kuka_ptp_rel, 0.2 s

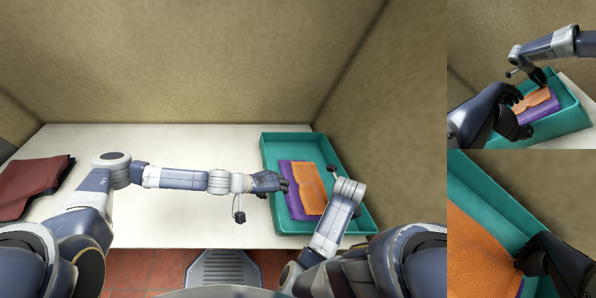R joints 82 1 -45 107 -22 -87 47, 308 -456 46, -1 13 -99, 5 -99 -13, 0, tips 17 38 125, 22 53 126, 3 51 127, -12 47 122, -27 49 109. L joints 18 61 -107 103 30 -19 31, 321 -185 161, 8 -47 -88, -13 87 -48, 58, tips 15 -10 124, 21 -83 125, 4 -83 125, -13 -84 122, -28 -85 109. Torso joints 640. Base. Head 0 52. Camera 108 -1 694, 62 0 -79, 0 -100 0

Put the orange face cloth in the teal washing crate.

R: PTP_REL {A1 0.12, A2 -0.86, A3 0.16, A4 0.35, A5 -0.96, A6 1.07, A7 -0.72}
L: GRIP(57.6)
